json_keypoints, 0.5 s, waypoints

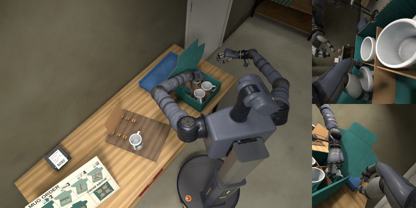R 683 -192 215, 26 51 -82, 36 74 57, 17, tips 15 31 125, 24 63 125, 6 63 125, -10 40 66, -21 39 60. L 645 -12 90, 54 1 -84, 0 100 1, 75, tips 15 -1 125, 24 -92 126, 6 -91 125, -10 -43 56, -22 -42 51. Base. Camera -395 408 1451, 54 -5 -84, -17 -98 -6
{"right": {"points": [652.5, -253.3, 313.4, 676.7, -205.2, 204.6, 689.8, -178.1, 225.7], "thumb": [15.0, 30.9, 124.7], "index": [23.7, 62.8, 125.1], "middle": [6.2, 62.6, 124.9], "ring": [-10.2, 39.9, 66.0], "little": [-21.4, 39.5, 59.5]}, "left": {"points": [579.6, -13.2, 190.6, 644.7, 35.7, 90.4, 645.1, -59.8, 89.5], "thumb": [15.1, -1.3, 125.2], "index": [23.9, -92.2, 125.7], "middle": [6.4, -91.3, 125.4], "ring": [-10.0, -42.7, 55.8], "little": [-21.9, -41.7, 50.6]}, "base": [0.0, 0.0, 0.000]}

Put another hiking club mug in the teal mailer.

{"right": {"points": [652.4, -253.2, 313.5, 676.6, -205.2, 204.7, 689.7, -178.1, 225.7], "thumb": [15.0, 30.2, 124.6], "index": [23.6, 62.8, 125.1], "middle": [6.2, 62.7, 124.8], "ring": [-10.3, 40.1, 65.4], "little": [-21.0, 39.5, 59.6]}, "left": {"points": [573.4, -11.6, 233.4, 637.2, 43.0, 132.9, 638.5, -62.1, 131.6], "thumb": [15.4, 3.4, 125.1], "index": [24.2, -97.4, 125.2], "middle": [6.4, -96.2, 125.5], "ring": [-10.1, -42.9, 55.7], "little": [-21.4, -41.3, 50.9]}}
